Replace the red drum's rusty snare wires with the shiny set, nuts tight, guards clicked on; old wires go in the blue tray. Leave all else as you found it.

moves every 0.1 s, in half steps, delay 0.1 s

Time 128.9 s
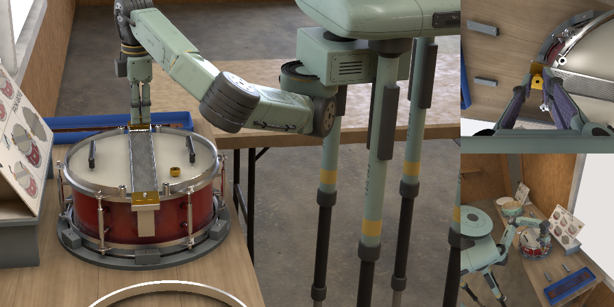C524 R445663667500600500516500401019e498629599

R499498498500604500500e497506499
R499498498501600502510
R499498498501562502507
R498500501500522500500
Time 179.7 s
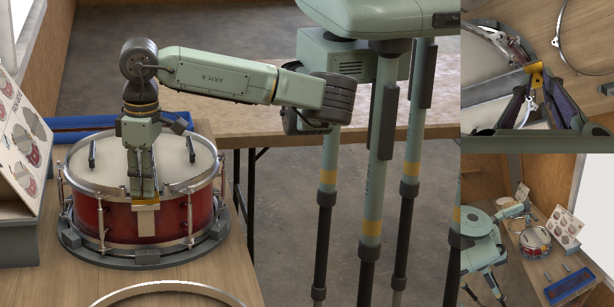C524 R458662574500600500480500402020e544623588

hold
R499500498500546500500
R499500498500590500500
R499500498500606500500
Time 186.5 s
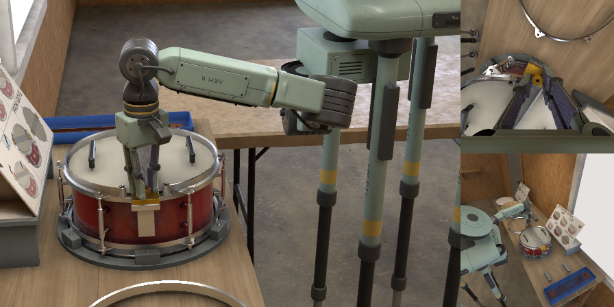C524 R458662574500600500419500441020e544625588

R500500500500546500500
R500500500500592500500
R498500501500604500500
R498500501500606500500
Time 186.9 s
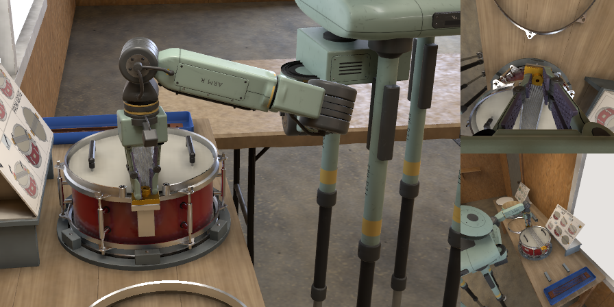C524 R458662574500600500400500501020e543628586

R500500500500608500500e496514495
R500500500500606500500e500502500
R500500500500606500500
R500500500500604500500e503496501
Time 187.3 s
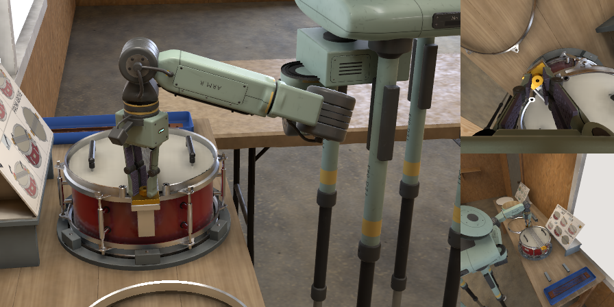C524 R458662574500600500432500573020e543631585

R500500500500606500500
R500500500500608500500e497502499
R500498500500606500500e503492503
R500498500500606500500
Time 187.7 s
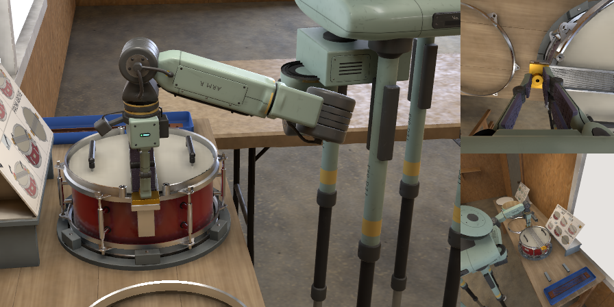C524 R458662574500600500497500600020e543630586

R500498500500606500500e497508497
R500498500500606500500e501494502
R500498500500606500500
R500498500500606500500e501496502
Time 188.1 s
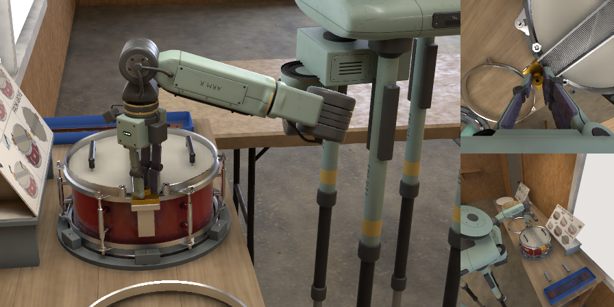C524 R458662574500600500569500572020e543631585

R500498500500608500500e501492504
R502498499500608500500
R502498499500606500500e499502498
R502498499500600500500e501492502
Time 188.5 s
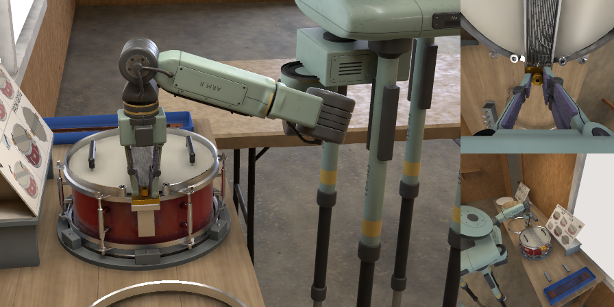C524 R458662575500600501600500499020e543630585

R501498497498564501500
hold
hold
hold
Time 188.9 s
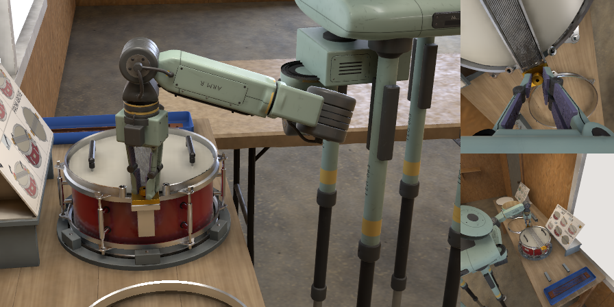C524 R458662574500600500596500472019e543630585

R500498500500502500510
hold
hold
hold
R500502500
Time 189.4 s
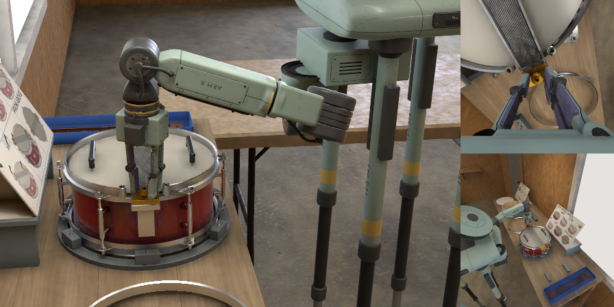C524 R458662574500600500596500471030e543630585

hold
R500494500
R500484500
R499470503500498500500
R494458508
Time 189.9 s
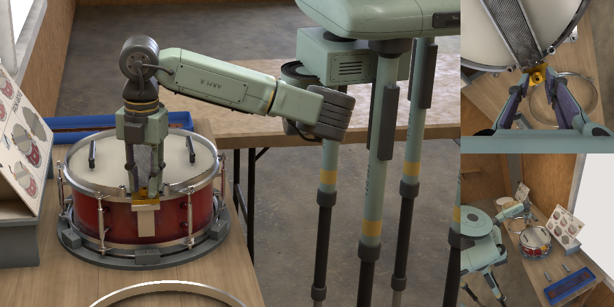C524 R458660574500600500596501471030e542628586

R481460525500494500500
R463474548500486500500
R450488565499480498500
R443498576499478498500
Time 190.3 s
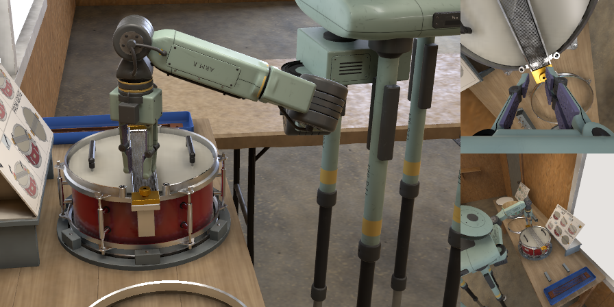C524 R452653582500600500598500479030e535623589

R442500578500478500500
R440500581501478502500
R440500579501478502500
R439502582500476500500e442480528
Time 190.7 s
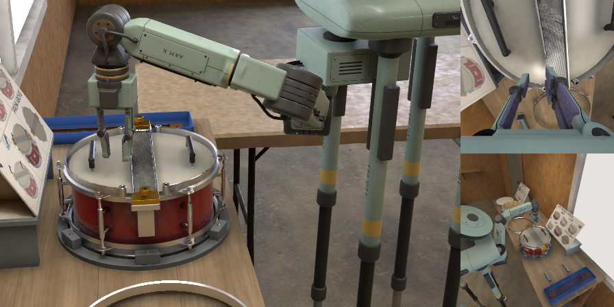C524 R439653599500600500600500496030e523620592

R443504576500478500500e444480529
R452504564501482502500
R465506546501486502500
R481510525
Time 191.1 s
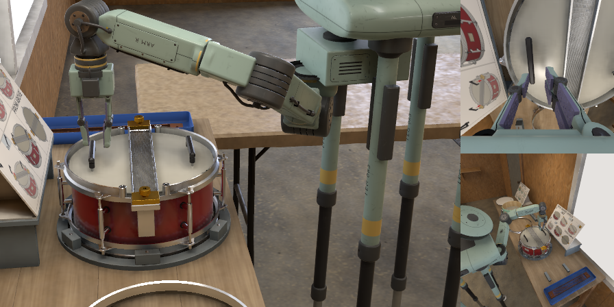C524 R427653615500600500599500512030e512617598

R494508508501498502500
hold
R500500500
hold
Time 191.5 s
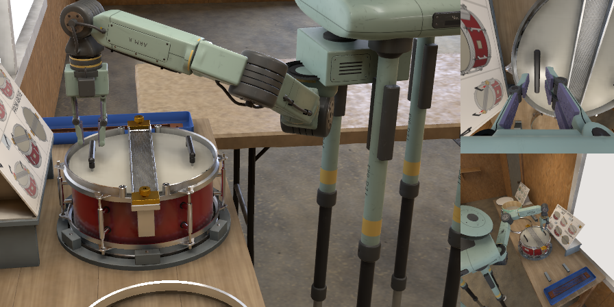C524 R426655617500600500599500514030e511617598

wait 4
R500502500
hold
hold
hold
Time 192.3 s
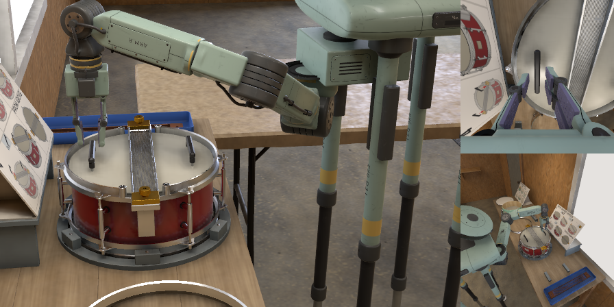C524 R426655617500600500599500514030e511618598

R500504500
R500512500
R500522500
R500526500
R500522500
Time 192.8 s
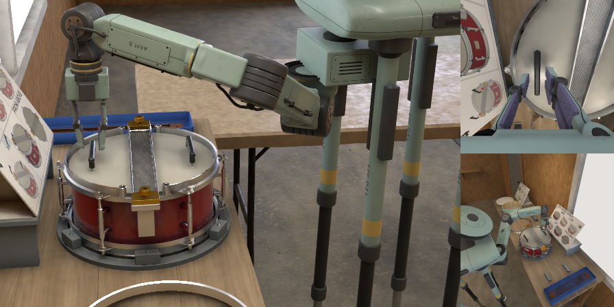C524 R426658617500600500599500514030e512619597

R500514500
R500508500
hold
hold
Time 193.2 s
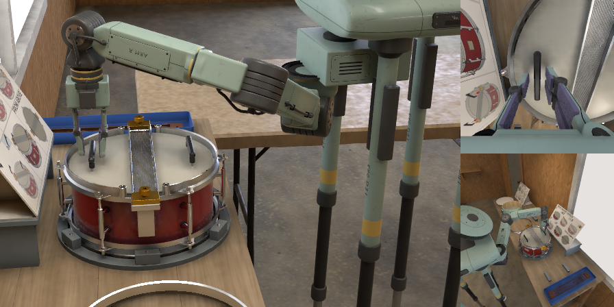C524 R426661617500600500599500514030e512620596

R500498500500500500476
hold
R501500502
hold
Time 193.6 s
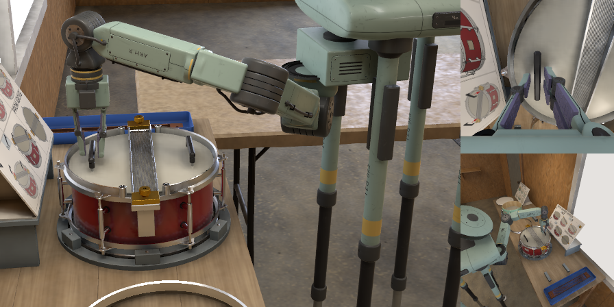C524 R426661617500600500599500514017e512620596

R500500500
hold
hold
hold
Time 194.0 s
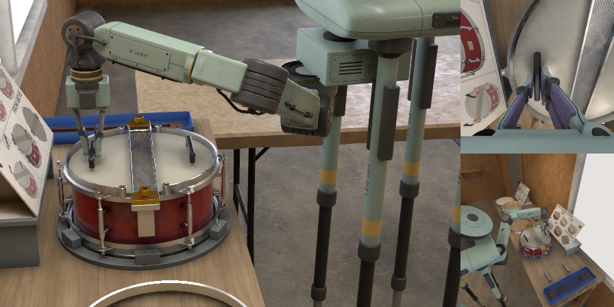C524 R426661617500600500599500514011e512620596

hold
hold
R500490500
R502478499500498500500
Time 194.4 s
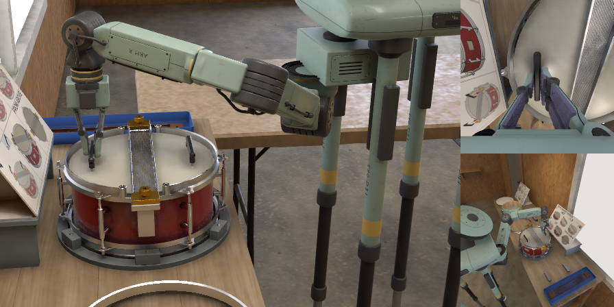C524 R426660617500600500599500514011e512620596

R506466494500490500500
R513462483500478500500
R527472468500458500500e522500491
R542488454500442500500e538508481
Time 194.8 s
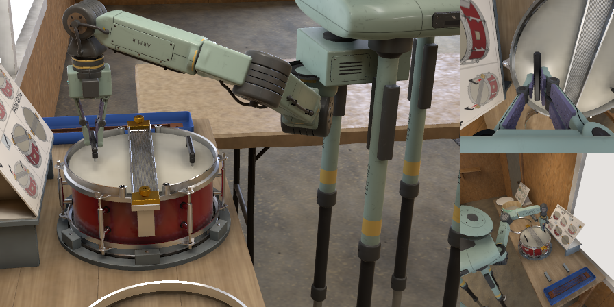C524 R429653613499600500595501532011e515618596

R547498446502434499500e552496485
R549498444501428497500e556490490
R549498446499426498500e549506484
R549500446500428500500e549508484
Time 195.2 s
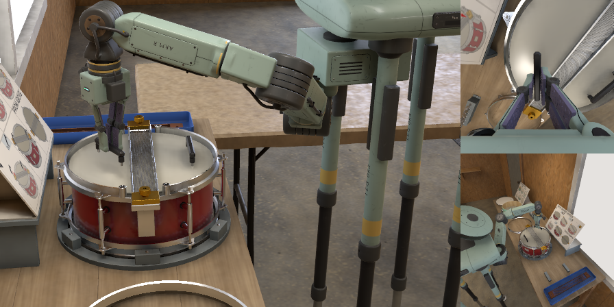C524 R440653601500600500565500576011e526618593

R549500444500428500500e552500491
R547498446499428498500e543510490
R547498446499428498500e539522485
R546502447500432500500e537524484
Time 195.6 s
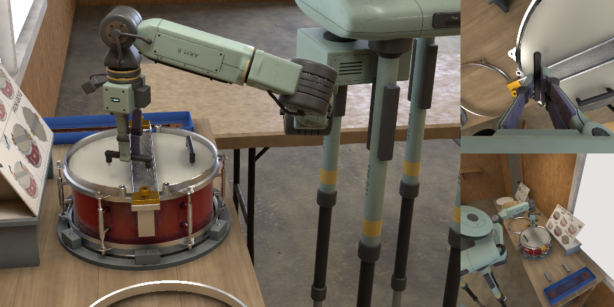C524 R452653588500600500510500600011e536620590

R537506458500446500500e532516489
R525512473500464500500
R513512487499482498500
R503510497
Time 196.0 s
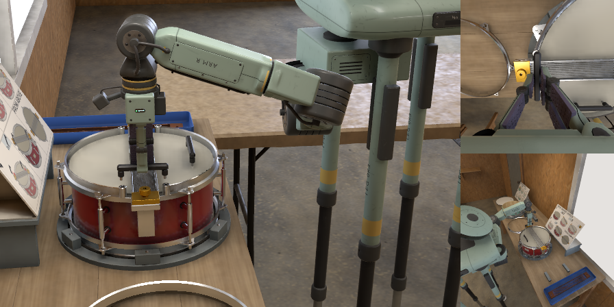C524 R457655583500600500486500599011e542623588

R500506500
hold
hold
R500502500
R500506500
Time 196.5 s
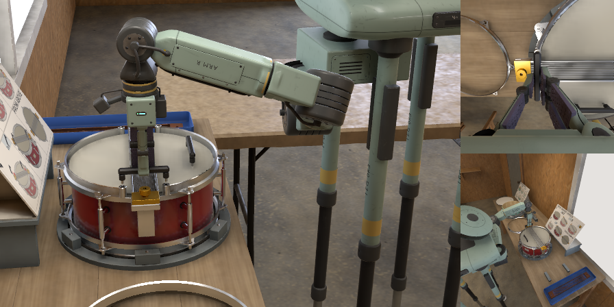C524 R457656583500600500486500599011e542623588

R500506500
R500506500
R500508500
R500510500
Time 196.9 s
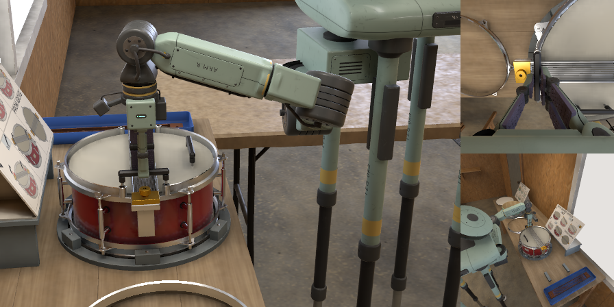C524 R457657583500600500486500599011e542624588

R500508500
R500504500
R500502500
hold
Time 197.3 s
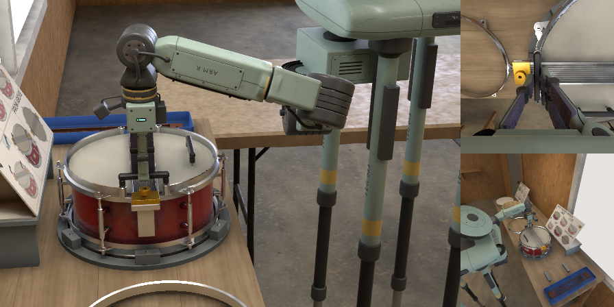C524 R457659583500600500486500599011e542624588

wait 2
R500502500
R500506500
R500512500
R500518500
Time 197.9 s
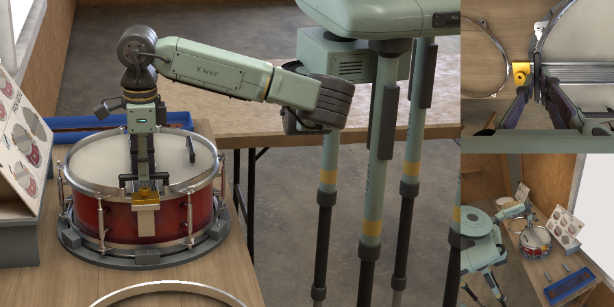C524 R457659583500600500486500599011e543624588

R500520500
R499522498
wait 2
R500520500
R500516500
R500508500
R500502500
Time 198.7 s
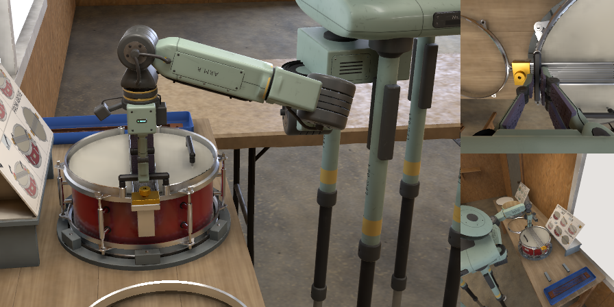C524 R457659583500600500486500599011e543625588

R500498500
R500496500500500500500
R500494500
hold
hold
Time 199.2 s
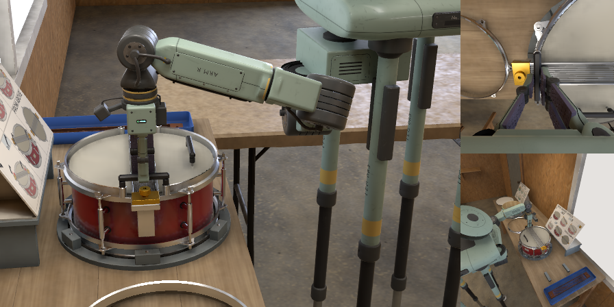C524 R457659583500600500486500599011e543625588

R500494500500500500517
hold
hold
hold
hold
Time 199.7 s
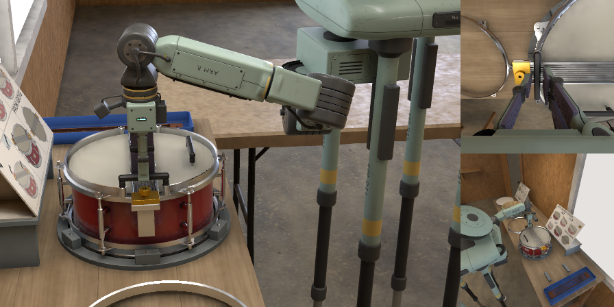C524 R456658583500600500486500599028e543624588

hold
R500496500
R501484502500502500500
R506476513500512500500
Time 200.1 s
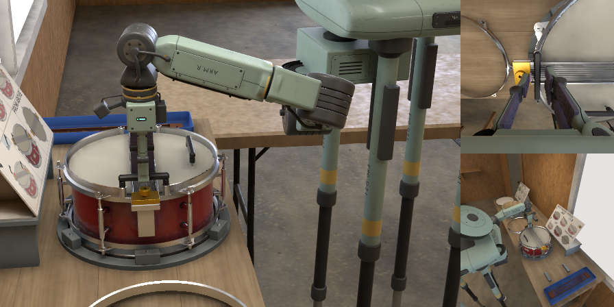C524 R457656583500600500488500599028e542624588

R516474528500530500503
R523482545500548500503
R528492558500564500500
R532500565500572500500
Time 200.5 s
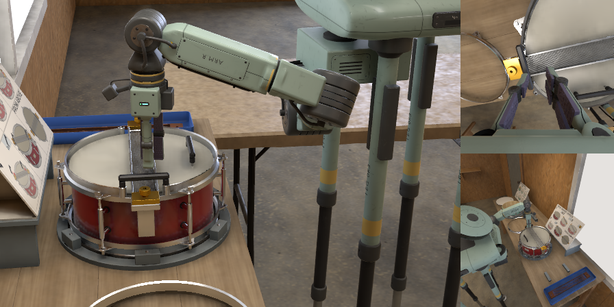C524 R461653592500600500521500598031e546624588

R533502567500574500500e522510497
R533502567499574498500e522496503
R533500569501574497500e515504499
R533500569502574499500e516498503
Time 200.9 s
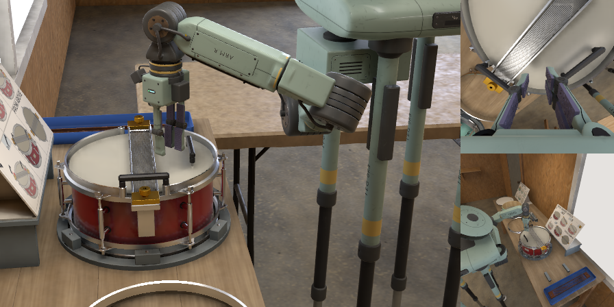C524 R469653609499600499575501566031e550626587

R533502567502574499500e516496503
R532502565501570497500e501510496
R528506558501562497500e504504499
R519510544502548499500e512492504
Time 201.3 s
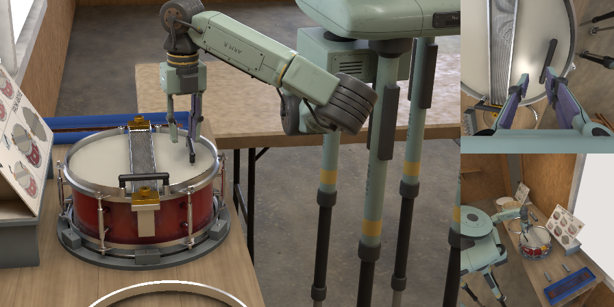C524 R475654621500600499597501526031e553626588

R510510524502524499500e509494503
R505508509502510499500
hold
hold
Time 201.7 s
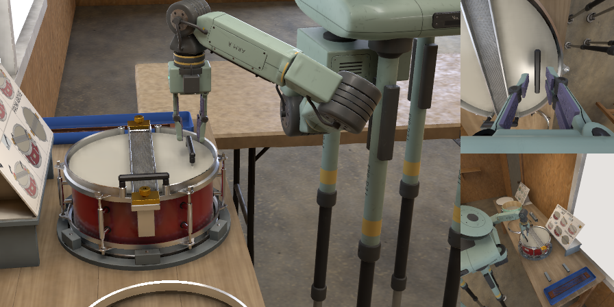C524 R477655624500600500599500514031e554625588

hold
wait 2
R500506500
R500512500
R500520500
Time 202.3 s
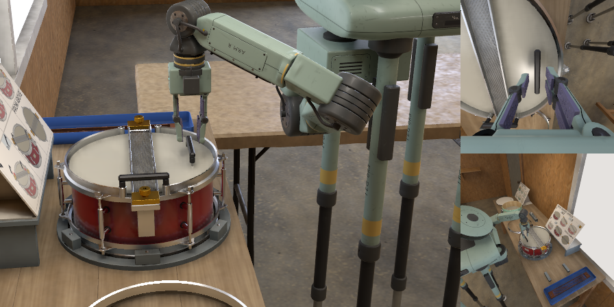C524 R477657624500600500599500514031e554626588

R500526500
R500522500
R500514500
R501508502
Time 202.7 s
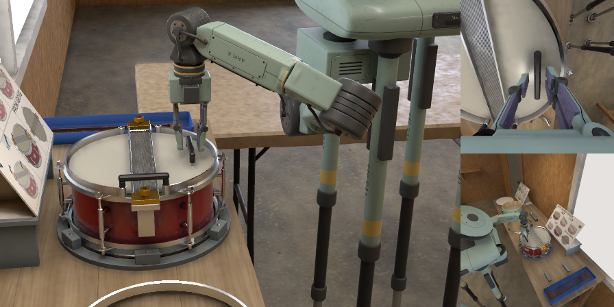C524 R477661624500600500599500514031e554628587

hold
hold
R500500500500500500475
hold
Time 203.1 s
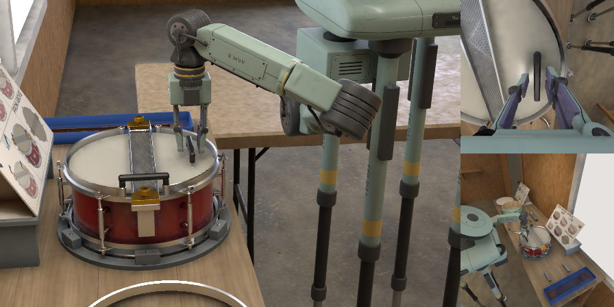C524 R477661624500600500599500514027e554628587

hold
hold
hold
hold
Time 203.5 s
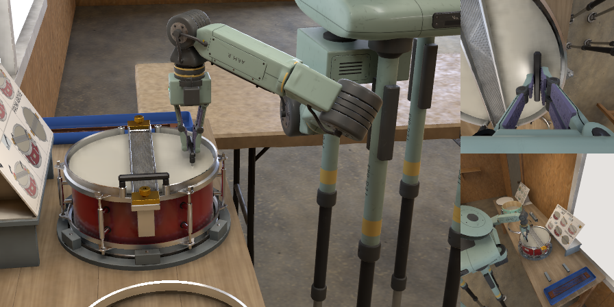C524 R477661624500600500599500514011e554628587

hold
hold
hold
hold
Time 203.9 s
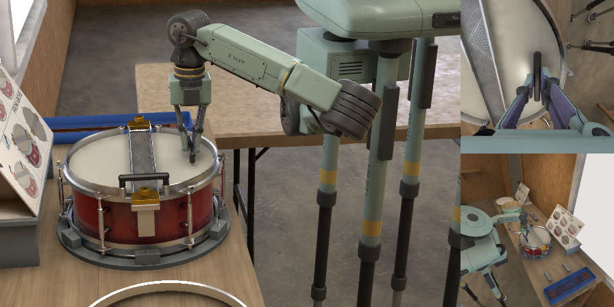C524 R477661624500600500599500514011e554628587

R500488500
R498476501500502500500
R494466508500510500500
R485462518500522500500
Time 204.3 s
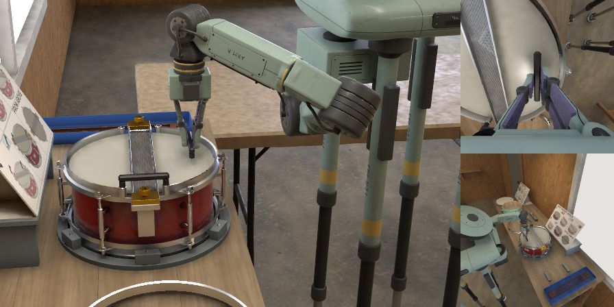C524 R476657625500600500599500511011e553626587

R470474531500544500500
R456490546499562498500
R451498554500570500500e411506500
R449498555500572500500e430484513
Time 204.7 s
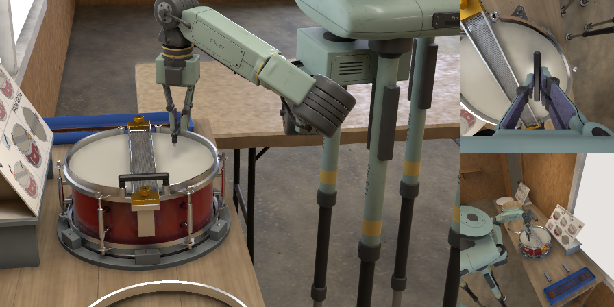C524 R467653636500600500593500463011e537627587

R451498554501574502500e432484516
R449498557501576502500e418502514
R449500557501574502500e410514515
R449500555500574500500e415510522
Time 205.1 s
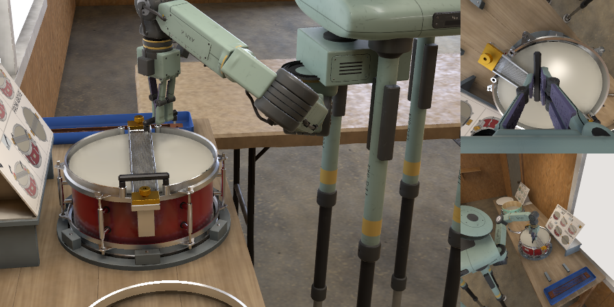C524 R455653648500600500558500419011e519626591

R451500554500572500500e434490528
R454502551501568502500e442490530
R466506537501548502500
R478514524501532502500
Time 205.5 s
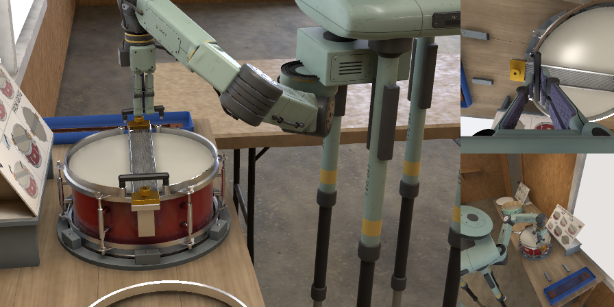C524 R447654658501600500518500402011e505625597

R491514509501516502500
R499512503
hold
R500502500
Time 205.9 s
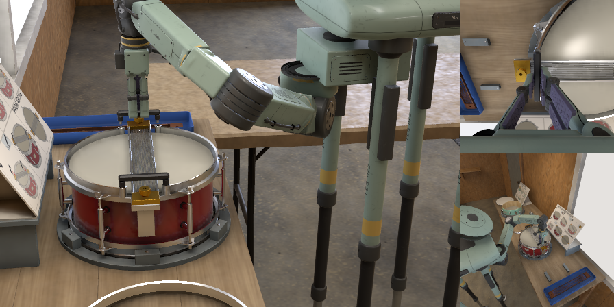C524 R446656658500600500513500401011e504627597

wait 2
R500502500
R500504500
R500506500
R500506500
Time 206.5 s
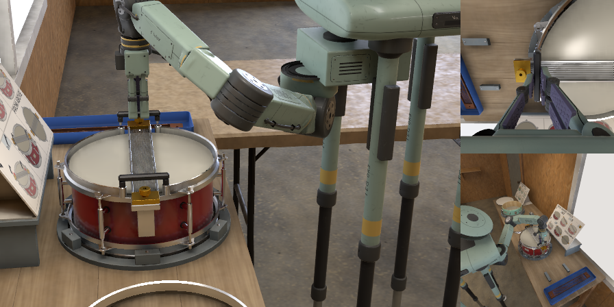C524 R446657658500600500514500401011e504628596

R500508500
R500510500
R499508498
R500506500
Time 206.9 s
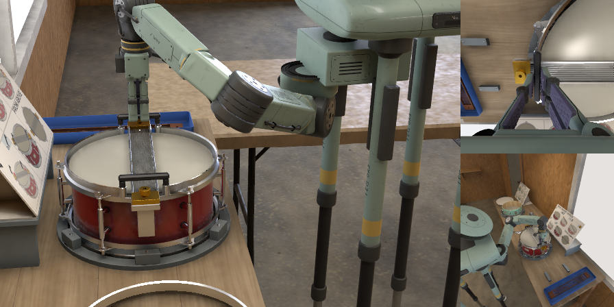C524 R446658658500600500514500401011e504629596

hold
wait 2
R500502500
R500506500
R500512500
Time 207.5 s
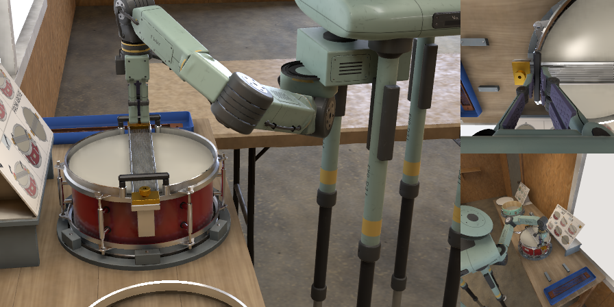C524 R446659658500600500514500401011e504629596

R500518500
R500522500
R498522501
hold
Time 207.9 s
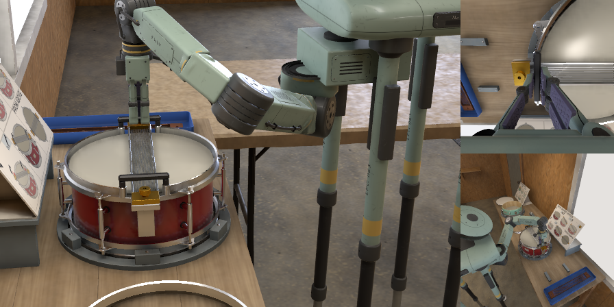C524 R446659658499600500514500401011e504629596

hold
R497520499
R497516499
R498510501
R498502501
R498498501
R498496501
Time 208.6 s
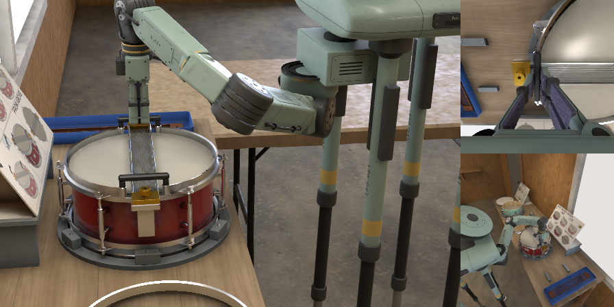C524 R446659658500600500514500401011e504629596

hold
hold
R498496501500500500517
hold
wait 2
